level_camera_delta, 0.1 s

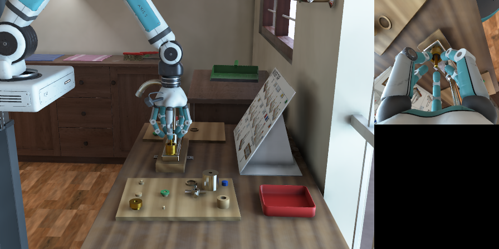R -50 434 1305, -1 100 0, 6 0 100, 41, tips 0 -29 146, 27 -9 147, 16 23 147, -17 23 146, -27 -9 146. Base. Camera 1352, 0 30 95, 100 0 0

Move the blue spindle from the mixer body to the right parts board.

R500511499500500499499t500500500i500500500m500500500r500500500l500500500 B500500500
